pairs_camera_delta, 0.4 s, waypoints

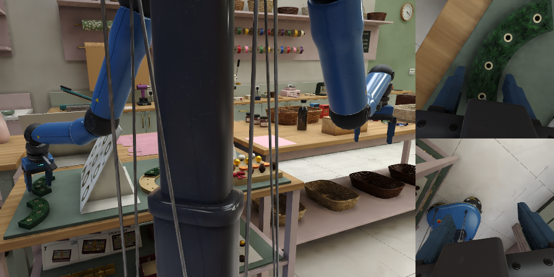R 593 2 1033, 1 97 24, 94 7 -33, 94. L -646 176 1098, -24 86 45, 68 -18 71, 58. Base. Camera 466, -1 -97 -24

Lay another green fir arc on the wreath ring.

R: position x=+0 y=+0 z=+0 | L: position x=+0 y=+6 z=+1 | base forward=+0 left=+0 turn_left=+0.0
